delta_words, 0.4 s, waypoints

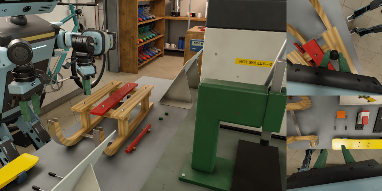R -366 382 775, 1 100 1, -19 1 -98, 46. L -245 414 1070, 0 100 0, -48 0 88, 27. Base. Camera 1436, 0 38 93, 100 -1 0

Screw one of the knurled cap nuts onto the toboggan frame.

R right 2 away 1 tipaway 0 L right 2 away 1 tipaway 0 close 27 B495495500
